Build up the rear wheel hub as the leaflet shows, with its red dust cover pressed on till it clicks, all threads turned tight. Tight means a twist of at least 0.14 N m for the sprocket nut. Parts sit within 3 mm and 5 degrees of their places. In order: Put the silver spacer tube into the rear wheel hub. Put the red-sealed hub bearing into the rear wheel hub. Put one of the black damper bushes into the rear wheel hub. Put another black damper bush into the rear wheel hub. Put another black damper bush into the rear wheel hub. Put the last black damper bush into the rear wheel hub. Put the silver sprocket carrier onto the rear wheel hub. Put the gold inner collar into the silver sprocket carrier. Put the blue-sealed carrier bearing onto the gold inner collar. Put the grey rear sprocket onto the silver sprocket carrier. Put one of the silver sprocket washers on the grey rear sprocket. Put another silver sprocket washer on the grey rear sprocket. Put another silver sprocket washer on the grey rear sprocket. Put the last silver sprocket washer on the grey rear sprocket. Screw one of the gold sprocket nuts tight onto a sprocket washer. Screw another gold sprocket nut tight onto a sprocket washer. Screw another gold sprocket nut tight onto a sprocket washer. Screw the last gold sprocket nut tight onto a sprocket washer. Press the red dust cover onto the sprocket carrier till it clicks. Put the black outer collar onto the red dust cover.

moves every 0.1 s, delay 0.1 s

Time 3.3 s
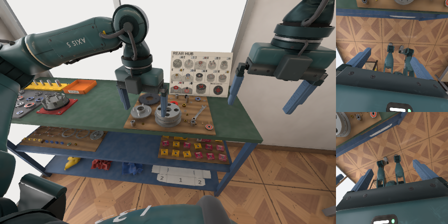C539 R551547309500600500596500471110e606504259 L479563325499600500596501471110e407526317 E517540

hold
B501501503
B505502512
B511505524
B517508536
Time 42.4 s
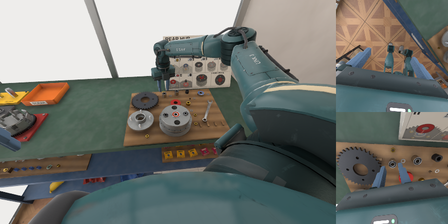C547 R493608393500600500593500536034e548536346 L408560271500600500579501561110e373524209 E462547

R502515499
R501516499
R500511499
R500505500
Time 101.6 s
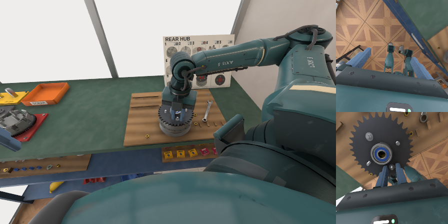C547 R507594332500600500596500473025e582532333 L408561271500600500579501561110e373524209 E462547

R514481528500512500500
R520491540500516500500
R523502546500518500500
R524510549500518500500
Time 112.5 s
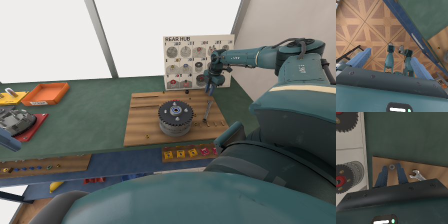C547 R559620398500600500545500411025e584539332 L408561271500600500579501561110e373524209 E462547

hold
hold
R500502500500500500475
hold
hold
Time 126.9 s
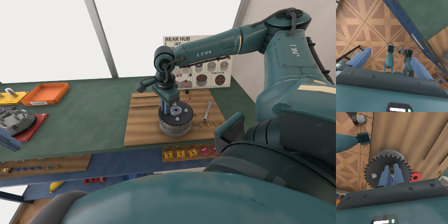C547 R495597341500600500443500582012e568525339 L408561271500600500579501561110e373524209 E462547

R500500500500500500506
hold
hold
R500499500500499500500
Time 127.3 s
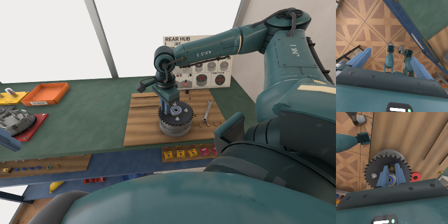C547 R495597341500600500443500582018e568525339 L408561271500600500579501561110e373524209 E462547

R500496500500492500500
R500492500500483500500
R500494500500467500500
R500498501500452500500e499500500
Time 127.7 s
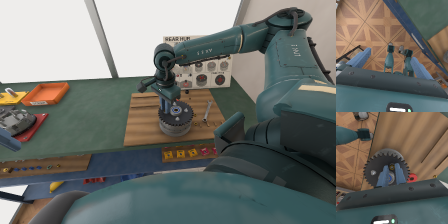C546 R495594341500600500423500564018e569525339 L408561271500600500579501561110e373524209 E462547

R501500501500445500500
R500500500500444500500
R500500500500443500500e500501500
R500500500500442500500
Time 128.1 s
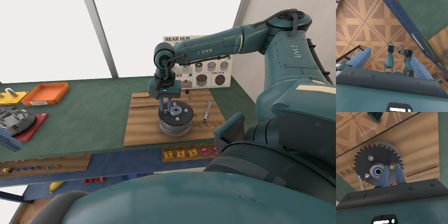C546 R495594341500600500401500489018e569526339 L408561271500600500579501561110e373524209 E462547

R500500500500443500500
R500500500500444500500e500500500
R500500500500443500500
R500500500500443500500
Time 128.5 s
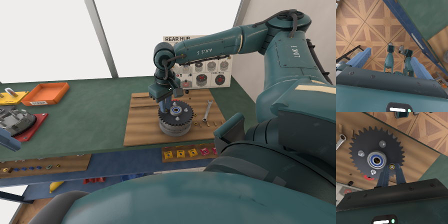C547 R495594341500600500441500419018e569526339 L408560271500600500579501561110e373524209 E462547

R500501500500443500500
R500500500500443500500e501500500
R500500500500442500500
R500500500500443500500
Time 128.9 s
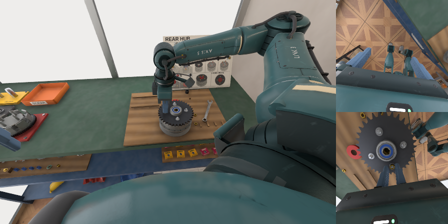C546 R495594342500600500519500402018e569527339 L408560271500600500579501561110e373524209 E462547

R500500500500443500500e501501500
R500500500499443500500
R500500500499443500500
R500500500500443500500e500500500
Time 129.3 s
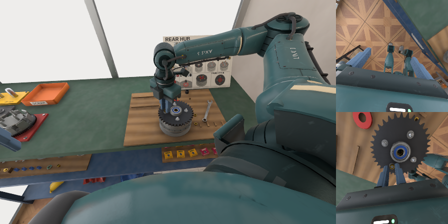C546 R495594342500600500585500447018e569528339 L408561271500600500579501561110e373524209 E462547

R500500500500443500500
R500500499500443500500
R500500500500443500500
R500500500500443500500e499500500
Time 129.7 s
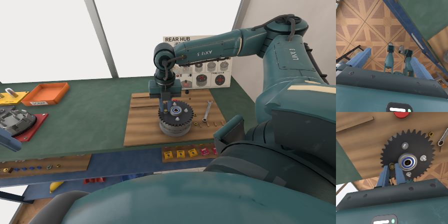C547 R495595341500600500596500528018e569529339 L408561271500600500579501561110e373524209 E462547

R500500500500444500500
R500500500500446500500
R500504500500459500500
R500507500500474500500e500499500
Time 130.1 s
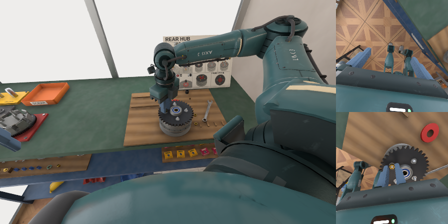C546 R495595341500600500553500585018e569529340 L408561271500600500579501561110e373524209 E462547

R500506500500487500500
hold
hold
R500500500500500500482
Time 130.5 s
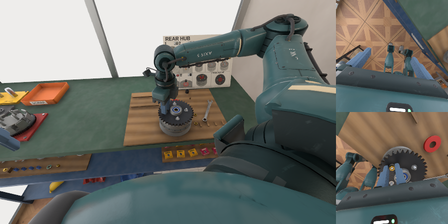C546 R495596341500600500542500591018e569528339 L408560271500600500579501561110e373524209 E462547

hold
hold
hold
R500500500500504500500
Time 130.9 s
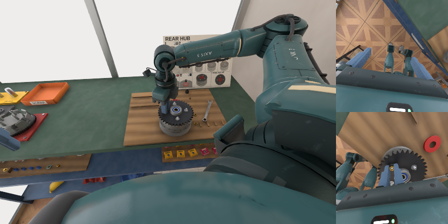C547 R495596341500600500542500591012e569528339 L408560271500600500579501561110e373524209 E462547

R500500500500523500500
R500500500500543500500
R500500500500553500500
R500500500500554500500e500498500
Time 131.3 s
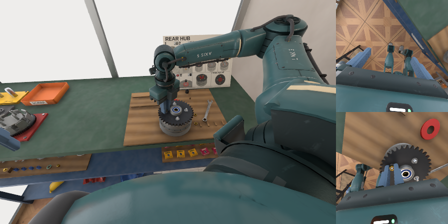C547 R495596341500600500581500558012e569529340 L408560271500600500579501561110e373524209 E462547

R500500500500555500500
R500500500500555500500
R500500500500556500500e500498500
R500500500500556500500
